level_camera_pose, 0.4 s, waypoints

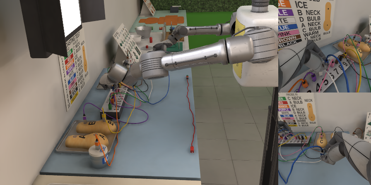R 82 648 1905, -22 82 -53, -93 0 38, 1, tips 17 39 134, 18 63 135, 7 49 67, -11 47 60. L -174 699 1639, 23 81 54, 90 4 -44, 2, tips 16 -37 134, 17 -62 136, 7 -48 67, -11 -47 60. Base. Camera 801, -2 41 91, 100 5 0
R520662726478582447407500538001t500500500i500500500m500500500r500500500 L456675660523581554590504456002t500500500i500500500m500500500r500500500 B500500500

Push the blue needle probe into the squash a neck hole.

R520662726478582447407500538000t503521492i503480491 L458678660522581554589505455000t502478492i504521491
